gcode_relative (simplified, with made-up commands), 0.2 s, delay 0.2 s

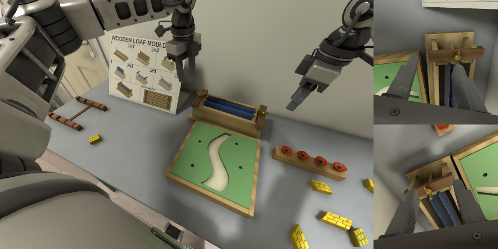R 529 -107 1060, 6 6 -100, -97 24 -5, 46. L 529 236 1060, 8 -5 -100, 95 -29 9, 46. Base. Head 26 47. Camera 111 34 1298, 61 30 -73, 44 -90 0

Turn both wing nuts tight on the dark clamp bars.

T1 G91 G1 X-1.2 Y-0.8 Z-1.7 A-1.9 B1.4 C0.1 S45.7
T2 G91 G1 X-1.2 Y0.8 Z-2.4 A1.3 B2.1 C0.2 S45.7
